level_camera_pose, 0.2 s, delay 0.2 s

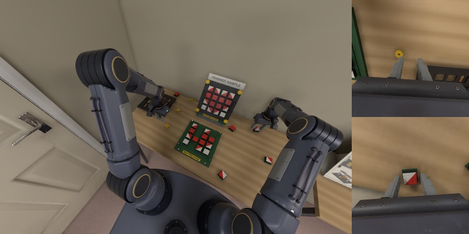R 537 700 433, 0 100 0, -99 0 14, 46. L -99 637 465, 0 100 0, -87 0 49, 31. Base. Camera 1546, 0 80 60, 100 0 0
R634675358500600500401500514046 L475659366500600500413500549031 B500500500

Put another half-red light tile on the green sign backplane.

R634676358500600500401500514028
